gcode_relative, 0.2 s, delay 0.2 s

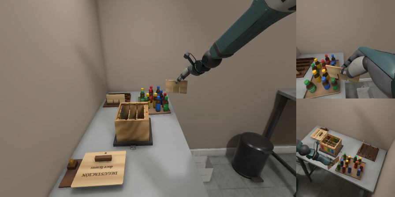R 623 572 1013, -1 67 -75, 100 2 0, 0, tips 15 38 125, 17 53 126, 7 44 70. Base. Camera -140 437 1254, 84 35 -42, 38 -92 -1

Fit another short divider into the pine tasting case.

G91 G1 X-0.2 Y0.4 Z0.5
M100 (base) -8.7 0.0 -0.5
